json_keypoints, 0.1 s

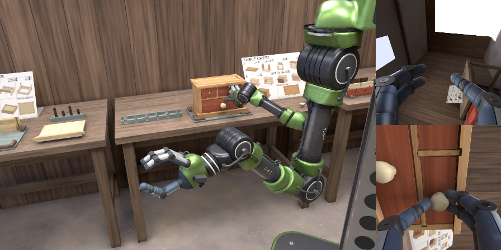R 584 -399 954, 65 -76 1, 5 6 100, 21, tips 0 -19 145, 12 18 146, -12 18 146. L 389 665 1114, 56 79 26, 15 21 -97, 40, tips 0 29 145, 12 -28 147, -12 -28 147. Base. Camera 28 1109 1489, 45 -79 -41, -88 -47 -5
{"right": {"points": [505.8, -307.9, 953.5, 583.0, -400.0, 934.3, 585.1, -397.8, 974.7], "thumb": [0.0, -19.4, 144.5], "index": [11.5, 18.3, 146.0], "middle": [-11.5, 18.1, 145.9]}, "left": {"points": [322.4, 569.8, 1083.0, 393.7, 670.9, 1084.6, 384.8, 658.5, 1142.6], "thumb": [0.0, 29.0, 145.5], "index": [11.5, -28.2, 147.0], "middle": [-11.5, -28.0, 146.8]}, "base": [0.0, 0.0, 0.000]}

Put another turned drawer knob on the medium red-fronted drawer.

{"right": {"points": [506.8, -308.5, 953.8, 591.0, -394.3, 943.2, 580.1, -403.7, 964.8], "thumb": [0.0, -10.2, 141.5], "index": [11.5, 9.9, 143.6], "middle": [-11.5, 8.9, 143.1]}, "left": {"points": [323.0, 569.6, 1083.1, 394.2, 670.7, 1084.6, 385.4, 658.2, 1142.7], "index": [11.5, -28.3, 146.9], "middle": [-11.5, -28.1, 146.7]}, "base": [0.0, 0.1, 0.000]}
